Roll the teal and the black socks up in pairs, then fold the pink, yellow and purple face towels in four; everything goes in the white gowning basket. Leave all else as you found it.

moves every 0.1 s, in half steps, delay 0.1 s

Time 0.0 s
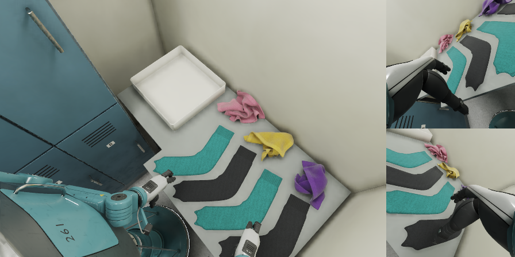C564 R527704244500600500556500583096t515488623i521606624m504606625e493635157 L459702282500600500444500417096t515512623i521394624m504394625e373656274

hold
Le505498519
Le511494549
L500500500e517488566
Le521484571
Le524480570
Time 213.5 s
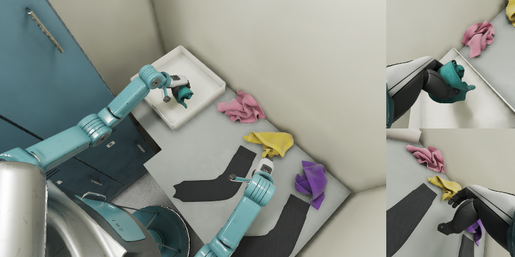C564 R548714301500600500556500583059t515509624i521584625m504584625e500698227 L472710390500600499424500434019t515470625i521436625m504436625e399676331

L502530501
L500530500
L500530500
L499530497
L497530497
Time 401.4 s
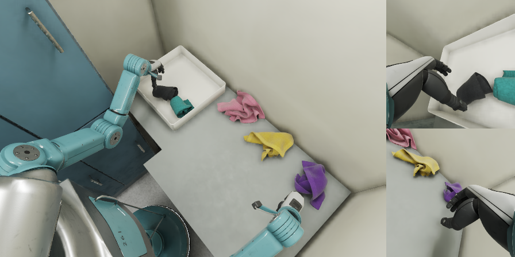C564 R567713273500600500576500565029t515525624i521569625m504569625e501694212 L443707411499600495479495402090t515506624i521401625m504400625e405687333

hold
hold
hold
B504500500
B517500500
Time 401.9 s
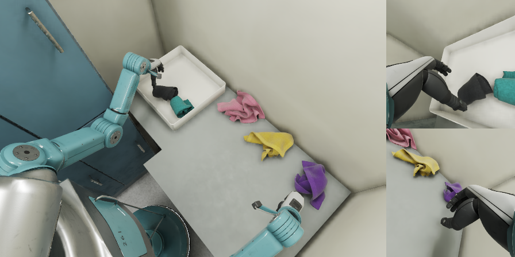C564 R567713273500600500576500565029t515525624i521569625m504569625e501694212 L443706411499600495479495402090t515506624i521401625m504400625e405686333

B531500500
B538500500
B534500500
B520500500
hold
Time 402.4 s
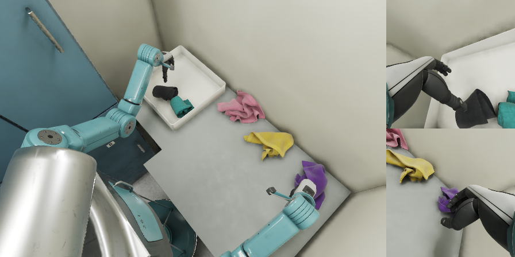C564 R579714283500600500576500565029t515525624i521569625m504569625e512694222 L456707422499600495479495402090t515506624i521401625m504400625e416686343

hold
hold
hold
hold
hold
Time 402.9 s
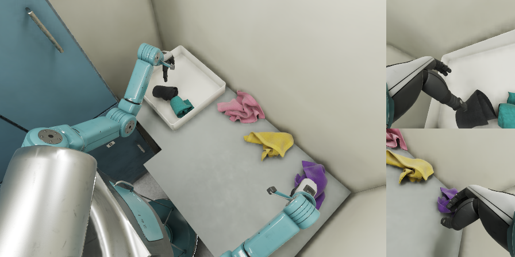C564 R579713283500600500576500565029t515525624i521569625m504569625e513694223 L456706422499600495479495402090t515506624i521401625m504400625e417686344

L501500498i500501500m500501500
L505498493500502500500t500494500i500506500m500506500
L513496486500506500500t500488500i500512500m500512500
L523494473503510499500t500489500i500512500m500512500
L532494462503514499500t500490500i500511500m500512500
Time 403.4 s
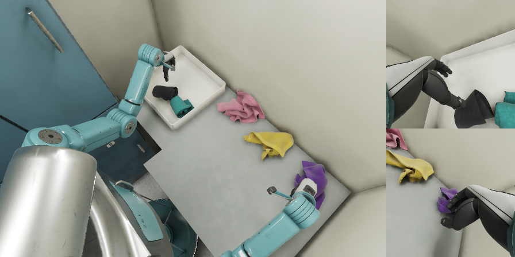C564 R579713283500600500576500565029t515525624i521569625m504569625e513694223 L457705420499600495476495403073t515497625i521410625m504409625e417687343

L539492456503516499500t500491500i500505500m500505500e493514486
L543492451503518497500t500497500i500505500m500505500e488514488
L544494449503518497500t500497500m500503500e496514485
L547494448503518497500t500499500i500502500m500501500e497510488
L549496449503520499500t501489499i500507499m500503499e492506494
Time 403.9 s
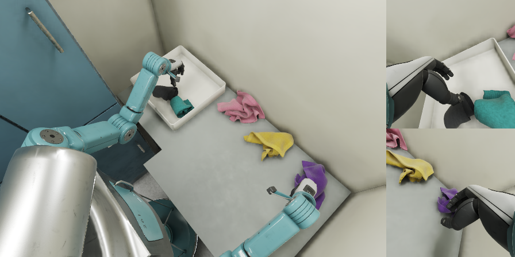C564 R579713283500600500576500565029t515525624i521569625m504569625e513694223 L468704407500600499461499408054t515489625i521419626m504419625e417690339

L547498453504520500500t500501500i500501500m500501500e497506492
L549500454503520497500t500501500i500499500e502506490
L551500453503518497500e498502499
L551500454503518499500
L550500456503520499500
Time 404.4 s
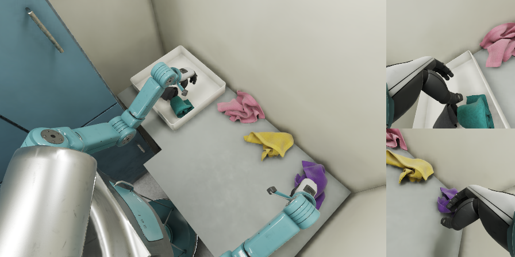C564 R579713283500600500576500565029t515525624i521569625m504569625e513694223 L481703394501600503446503416052t515487625i521420625m504420625e416692337

L552502457502520496500e503496503
L552504457502520496500e499496508
L551508459502520496500e507498499
L553510458502520496500e511496500
L553510458501520498500e508492506
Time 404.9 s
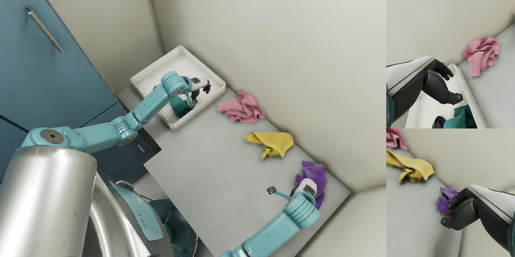C564 R579713283500600500576500565029t515525624i521569625m504569625e513694223 L495704383504600504431506428052t515487625i521420625m504420625e417691337

L551512459501520498500e512494503
L547512464502518496500e515496496
L542512468502516496500e512494499
L532508477503512499500e506492507
L520508485500508500500e502494510
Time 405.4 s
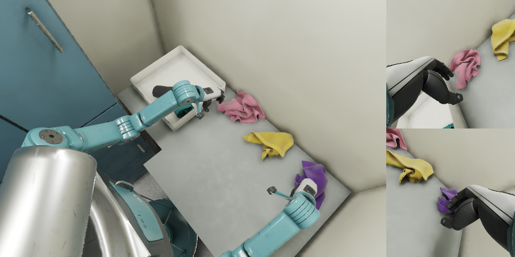C564 R579713283500600500576500565029t515525624i521569625m504569625e513694223 L508707373507600505421509440052t515487625i521420625m504420625e421690337

L510504491e500496504
hold
L500500500
hold
hold
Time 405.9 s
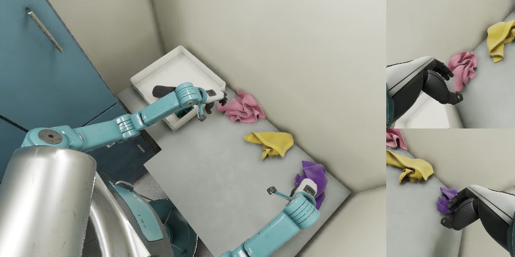C564 R579713283500600500576500565029t515525624i521569625m504569625e513694223 L510708371507600505419508442052t515487625i521420625m504420625e421689338

hold
L504502500500502500500t500495500i500505500m500506500
L512504499500506500500t500489500i500510500m500510500
L521508498500510500500t500493499i500504499m500502499
L528512497500514500500t500499500i500501500m500501500
L532516497500518500500t500497500i500503500m500503500
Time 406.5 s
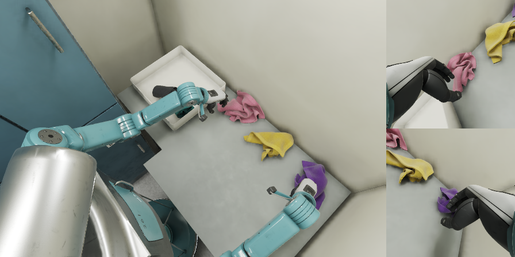C564 R579713283500600500576500565029t515525624i521569625m504569625e513694223 L512709371507600504417508445037t515479624i521428625m504427625e422688338

L534518497500520500500t500492499i500506500m500504500e513482515
L532520497500520500500t500499500i500501500m500501500e510478522
L529522499500520500500t500497500i500501500m500501500
L527524499500522500500t501489498i500507499m500505499
L525524498500522500500t500498500i500501500m500501500
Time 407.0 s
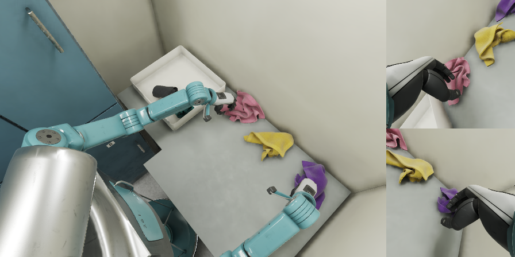C564 R579713283500600500576500565029t515525624i521569625m504569625e513694223 L520714370507600503409508460031t515476624i521430625m504428625e426683342

L520524500500520500500t500504500
L515528500500520500500t499507501i500496501m500499501
L513528499500518500500
L511530500500514500500
L508530501
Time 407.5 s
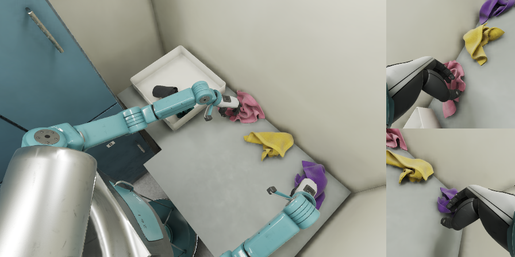C564 R579713283500600500576500565029t515525624i521569625m504569625e513694223 L526721370507600502403507478030t515476624i521430626m504430625e431680342

L505534502
L504536500
L506536501
L508532501
L510524502
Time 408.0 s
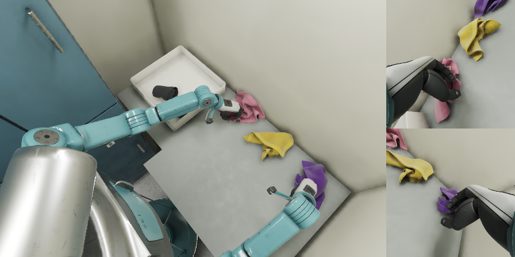C564 R579713283500600500576500565029t515525624i521569625m504569625e513694223 L527730370507600501402507481031t515476624i521430626m504430625e434679340

L510518502
L507512503
hold
Lm500499500
hold
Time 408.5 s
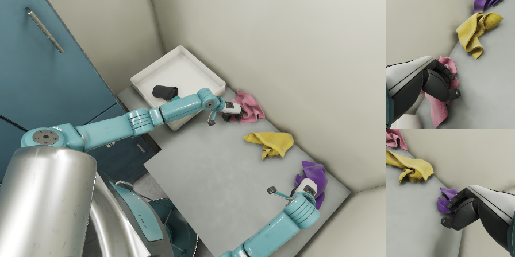C564 R579713283500600500576500565029t515525624i521569625m504569625e513694223 L529734371507600502402508481030t515476624i521430626m504431625e438677338

Lm500498500
hold
L499498497m500498501
L496494494
L492492492
L492492492
L494496493
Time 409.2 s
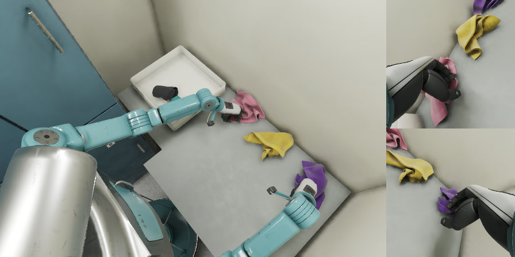C564 R579713283500600500576500565029t515525624i521569625m504569625e513694223 L528733370507600502402508481031t515476624i521430626m504429626e436679339

L497502492m500501500
L499508493
L502510495
L505510498
L506506501
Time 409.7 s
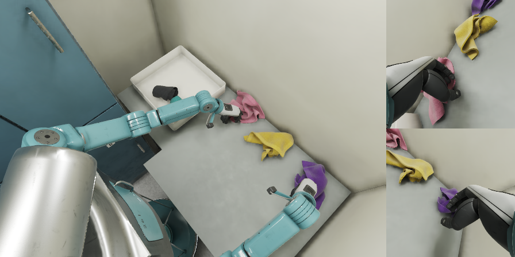C564 R579713283500600500576500565029t515525624i521569625m504569625e513694223 L528735368507600502402507481031t515476624i521430626m504430626e434681338

hold
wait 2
L500502500m500500499
L500504500
L500506500
L500506500m500499500
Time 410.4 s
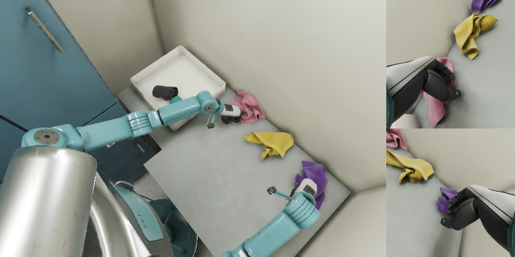C564 R579713283500600500576500565029t515525624i521569625m504569625e513694223 L529735368507600502402507481031t515476624i521430626m504431625e435680338

L500506500
L500506500m500499501
L500508500
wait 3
Lt500495500i500506500m500505500
hold
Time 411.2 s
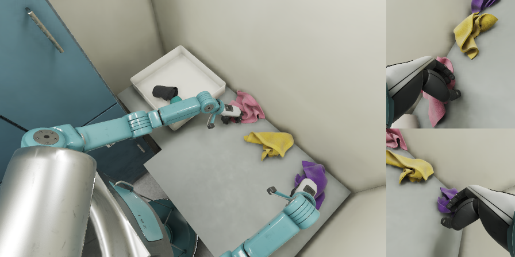C564 R579713283500600500576500565029t515525624i521569625m504569625e513694223 L529736368507600502402507481031t515477624i521430626m504431625e436680337

L500506500i500506500m500505500
Lt500495500i500506500m500505500
Lt500496500i500506500m500505500
Lt500495500i500507499m500505500
Lt500495500i500507499m500505500
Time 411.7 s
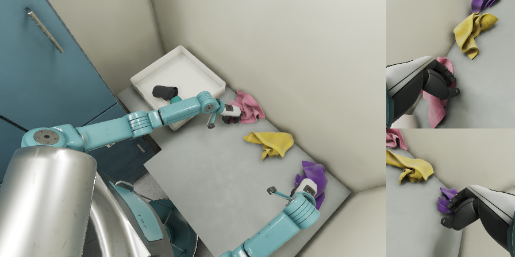C564 R579713283500600500576500565029t515525624i521569625m504569625e513694223 L529736368507600502402508481016t515470624i521440626m504439625e436680337

Lt500495500i500506500m500505500
Lt500495500i500505500m500505500
L498506499t500495500i500506500m500505500
Lt500495500i500506499m500505500
Lt500495500i500506498m500505500
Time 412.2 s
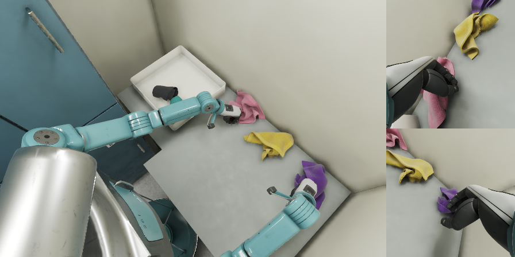C564 R579713283500600500576500565029t515525624i521569625m504569625e513694223 L529736368508600502402508481001t515463625i521448626m504446625e436680337

L498508499t500495500m500505500
Lt500493500m500505500
Lt500491499
hold
Lt501485494i499507497m500504497
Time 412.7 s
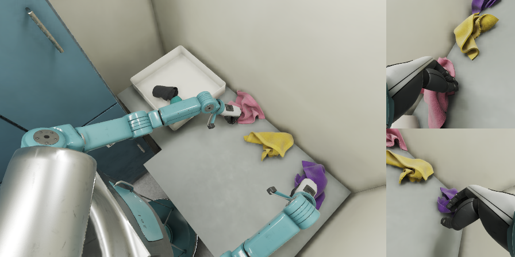C564 R579713283500600500576500565029t515525624i521569625m504569625e513694223 L529736368508600502402508481000t515462626i521453624m504451626e436680337

Lt503474489i498514494m501508496
Lt504467484i497519490m501510494
hold
L497508501
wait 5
L498510499
hold
L498508499
hold
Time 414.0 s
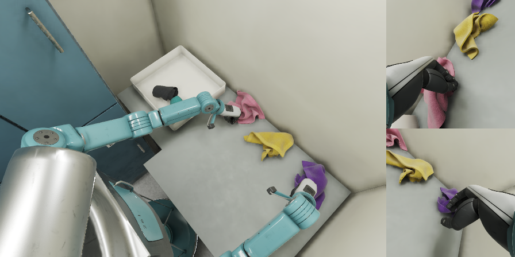C564 R579713283500600500576500565029t515525624i521569625m504569625e513694223 L529736368508600502402508481000t513458625i521453624m505454624e436680337

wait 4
L498500499
L496500500
L494494499
L492484499
L492476499
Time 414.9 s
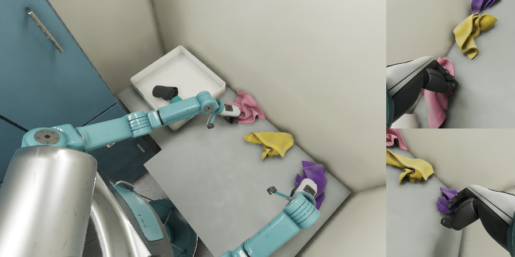C564 R579713283500600500576500565029t515525624i521569625m504569625e513694223 L528735368507600502402507481000t513457624i521453625m505454624e435680338

L494474499t505471486
L495476498
L495478498
L496482500
L497488501t502500500i500497501m500495502
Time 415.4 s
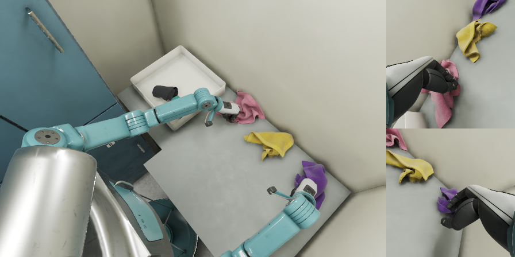C564 R579713283500600500576500565029t515525624i521569625m504569625e513694223 L526729368507600502402507481000t513457624i521453625m505454624e432682339

hold
Lt502494498i499501499m500498500
Lt501491497i499504498
Lt501493497
Lt501497498i500502499m499500500
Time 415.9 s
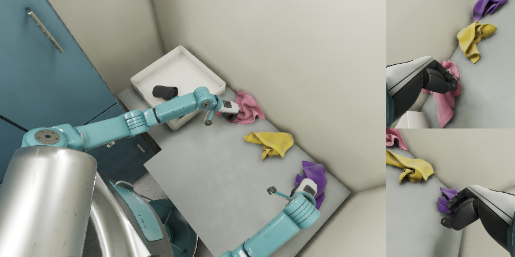C564 R579713283500600500576500565029t515525624i521569625m504569625e513694223 L526728368507600502402507481000t514457624i521449625m504451625e431681340

hold
Lt501496499
Lt501500500i500498501m500496501
L501500503500498500500t500512501i501487502m500488502
L504498506500494500500t501519501i501479501m500479501
L508498508500490500500t500523500i500479499m501478500
L508498508500488500500i499485498
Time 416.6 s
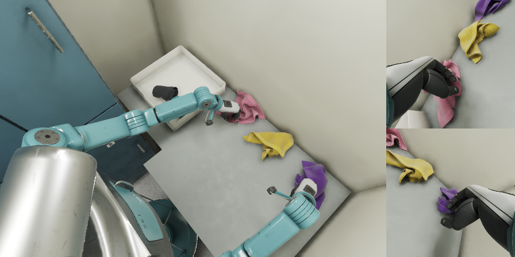C564 R579713283500600500576500565029t515525624i521569625m504569625e513694223 L527727368507600502403507478022t515471625i522434627m504435626e432681339

L507498510500486500500i499493499
L507498510500486500500t500503500
L508498508500486500500t501500500i500501500
L507498505500486500500i500501500
L505498504500486500500
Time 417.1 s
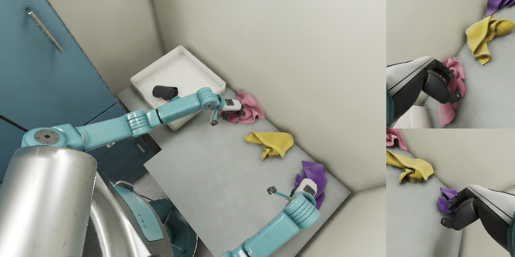C564 R579713283500600500576500565029t515525624i521569625m504569625e513694223 L529727370507600502406507466043t515483624i521424625m505424626e434680338

L501504503500490500500
L500512500500494500500
L500524500
L500532500
L500530500
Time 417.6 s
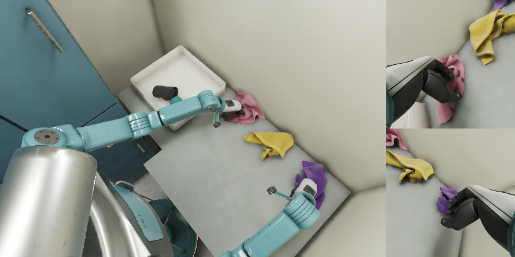C564 R579713283500600500576500565029t515525624i521569625m504569625e513694223 L529730371506600503409507460043t515482624i521424625m505424626e436681337

L500524500
L500514500
hold
Lm499500500
Li500499500
hold
L498506499m500499500
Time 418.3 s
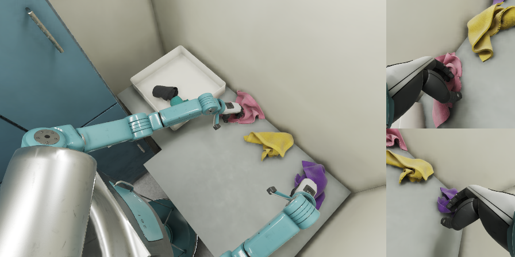C564 R579713283500600500576500565029t515525624i521569625m504569625e513694223 L529734371507600503409508460042t515482624i521425625m504425625e436681336

hold
L498508499i500498500
Lm500499501
hold
hold
L498508499i501499501
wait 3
Lt500496500i500504500m500503500
Lt500495500i500506500m500505500
Li500506500m500505500
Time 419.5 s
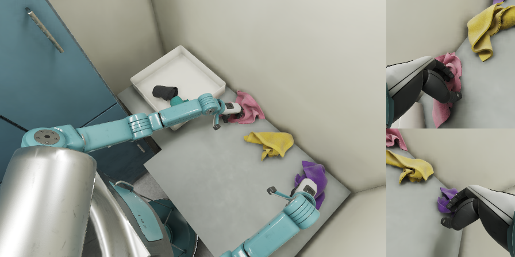C564 R579713283500600500576500565029t515525624i521569625m504569625e513694223 L529734371508600503409508460041t515481624i521425626m504425625e436681336

Lt500496500i500506500m500505500
Lt500496500i500506500m500505500
L496510500t500496500i500507500m500505500
Lt500496500i500507499m500505500
Lt500496500i500507499m500505500
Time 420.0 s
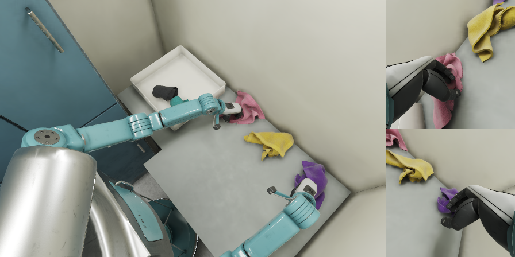C564 R579713283500600500576500565029t515525624i521569625m504569625e513694223 L530734371508600503409508460027t515475624i521433626m504432625e436681336

Lt500496500i500507499m500505500
Lt500496500i500505500m500505500
L496512498t500496500i500505500m500504500
Lt500496500i500505500m500504500
L496510500t499495500i500506500m500505500
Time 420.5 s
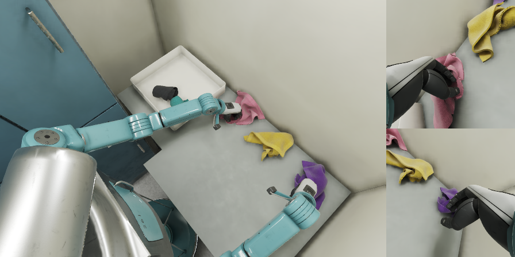C564 R579713283500600500576500565029t515525624i521569625m504569625e513694223 L530734371508600503409508460014t516469624i521440626m504440625e437681336

Lt499495500i500506500
Lt500495500i500507499m500505500
Lt500494500i500507499m500505500
Lt500494500i500507499m500505500
Lt500494500i500506499m500505500
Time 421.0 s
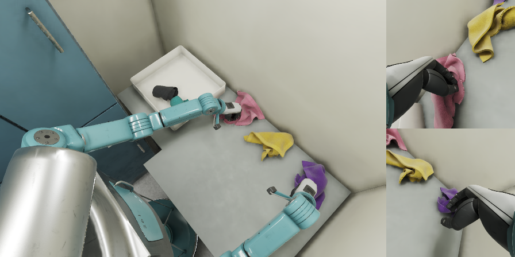C564 R579713283500600500576500565029t515525624i521569625m504569625e513694223 L530734371508600503409508460002t515463625i521448626m504446625e437681336

Lt499492499m500506499
Lm500506499
Li500502499m500501499
Lt501485494i499509496m501504497
Lt503475489i498516493m501508496
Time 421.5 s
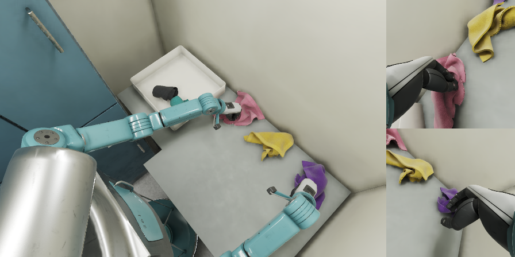C564 R579713283500600500576500565029t515525624i521569625m504569625e513694223 L530734371508600503409508460000t515459626i522450625m504450625e437680336

Lt504470485i497520491m501510495
L496510498
Lt505473486i498520490
hold
hold
hold
L496510498
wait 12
L496502498t504475488i496517492m499506497
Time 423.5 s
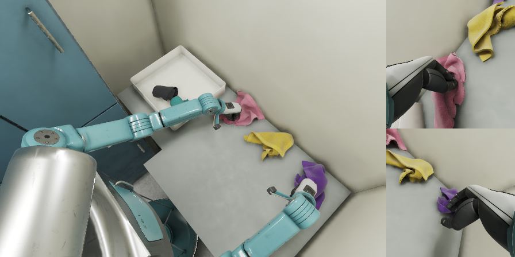C564 R579713283500600500576500565029t515525624i521569625m504569625e513694223 L530734371507600503409508460000t514455624i522451625m506453624e437681336

L493502497t502491495i499503498m499496500
L491500496500498500500t501516501i499485501m499481502
L488494497t501525502i500473501m499472503
L486488498501500498500t501528502i500473500m500476502
L488484497t500519500i498476498m500481499
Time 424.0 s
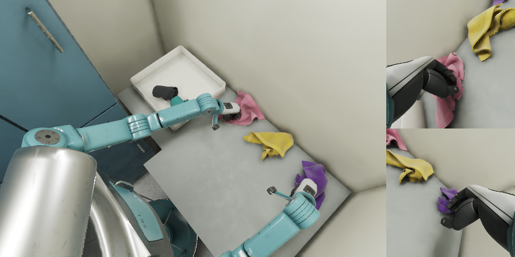C564 R579713283500600500576500565029t515525624i521569625m504569625e513694223 L528733371507600503409508459024t515472625i522433626m504431626e434682336

L489484495501500498500i498489498m500486497
L488480497i499498499m500495499
L488480497501500498500i500503501m500501501
L488482497501500498500t500501500m500504501
L488482497501500498500
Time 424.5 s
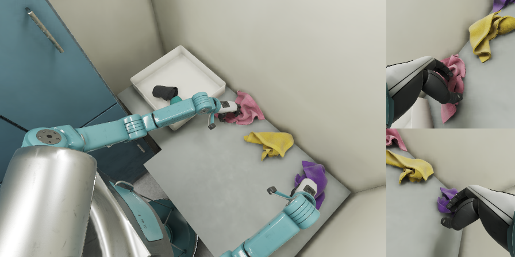C564 R579713283500600500576500565029t515525624i521569625m504569625e513694223 L525728370509599504409510460051t515485624i521419625m504418625e429685337

L489482495501500498500e480502511
L489484495501500498500e480500515
L490486498501500498500e483498514
L495490498e490500509
L496492498e494500504
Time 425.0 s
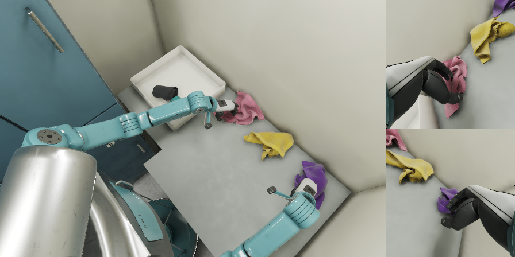C564 R579713283500600500576500565029t515525624i521569625m504569625e513694223 L522723369511599505409512460050t515486624i521420626m504420625e425686339

Le497500501
hold
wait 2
L500500500501500498500
L496496500e494508493
L485494504500504496500e489518484
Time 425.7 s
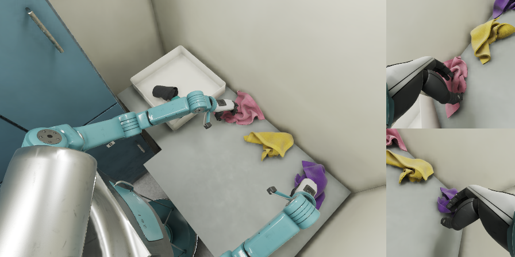C564 R579713283500600500576500565029t515525624i521569625m504569625e513694223 L522723369512599505409513460050t515486624i521420626m504420625e424686340

L474492510499506493500e483526475
L461492520501504492500e477534468
L448494529503502493500e474536465
L441500535504500495500e474532465
L443504534503498497500e477524468
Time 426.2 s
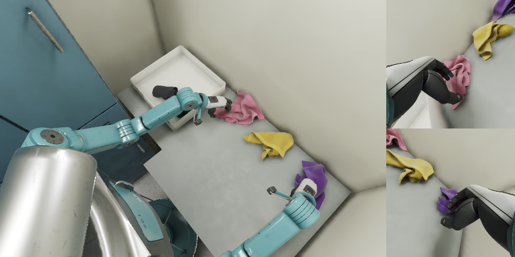C564 R579713283500600500576500565029t515525624i521569625m504569625e513694223 L514721373518598505409518463050t515486624i521420626m504420625e419693333

L458506525504498500500e484516478
L480504511
L495502502
L500500500500498500500
L500500500
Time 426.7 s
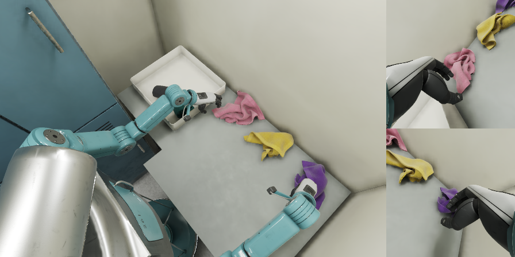C564 R579713283500600500576500565029t515525624i521569625m504569625e513694223 L505721378519598508410521463050t515486624i521420626m504420625e415697329

Lt500499500i500501500m500501500
L502502501t500497500i500502500
L505504502t500499500i500501500e500496511
L512508503499500502500t500496500i500503500m500502500e502490516
L517512505498500504500t500500499i500501500m500501500e507488518
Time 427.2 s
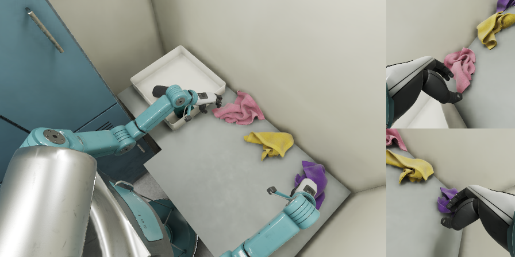C564 R579713283500600500576500565029t515525624i521569625m504569625e513694223 L505722378519598508410520462048t515484625i521422626m504421625e415697329

L519518506498500504500t500500499m500501500e511486520
L519520506498500504500t500501500e507484523
L517522505498500504500e508484521
L515524505498500504500e510486517
L513524506e510488513
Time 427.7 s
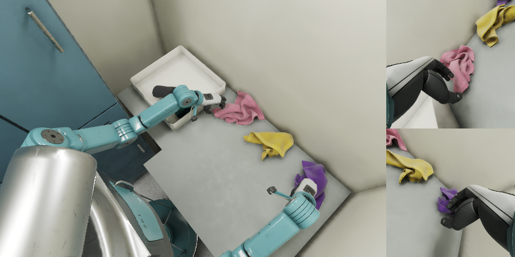C564 R579713283500600500576500565029t515525624i521569625m504569625e513694223 L510727380515599507409516461046t515484624i521423626m504422625e417693335

L509526504499500502500e507490510
L507526503
L507524503499500502500
L506520501
L502514501
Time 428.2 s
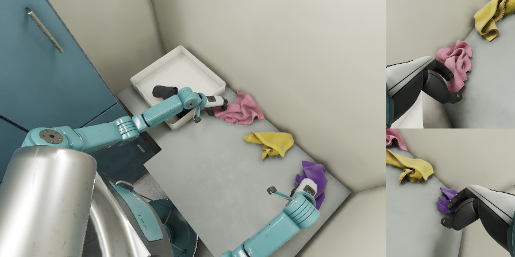C564 R579713283500600500576500565029t515525624i521569625m504569625e513694223 L513734381513599506409514461046t515484624i521423626m504422625e420690337

hold
L500504500
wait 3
Li501500500
L500504500
L500506500
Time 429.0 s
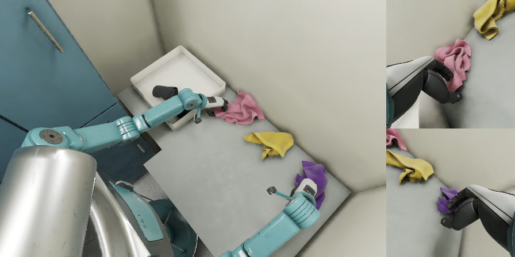C564 R579713283500600500576500565029t515525624i521569625m504569625e513694223 L513735381513599506409515461046t515484624i521423626m504423625e420690336

L500506500m499500500
L500506500
hold
hold
L500508500i500499499
Lm501500500
Li499499500
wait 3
Lt500496500i500503500m500504500
Lt500495500i500504500m500505500
